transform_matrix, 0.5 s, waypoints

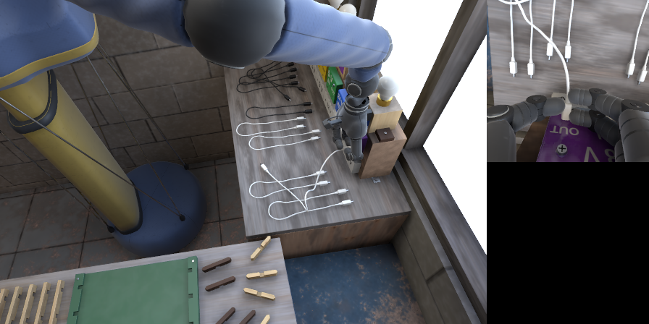R 730 -572 884, 1 -1 -100, 18 98 -1, 4, tips 0 -15 159, 15 9 160, -15 13 160. Camera 296 -1047 1683, 14 57 -81, 93 -36 -10
matrix: -0.983 0.183 0.008 0.730 0.183 0.983 -0.008 -0.572 -0.009 -0.006 -1.000 0.884; gripper: 0.004; thumb: 0.000 -0.015 0.159; index: 0.015 0.009 0.160; middle: -0.015 0.013 0.160

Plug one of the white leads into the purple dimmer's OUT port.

matrix: -0.979 0.187 0.083 0.741 0.186 0.982 -0.021 -0.574 -0.085 -0.005 -0.996 0.884; gripper: 0.000; thumb: 0.000 0.004 0.147; index: 0.015 -0.006 0.151; middle: -0.015 -0.003 0.152
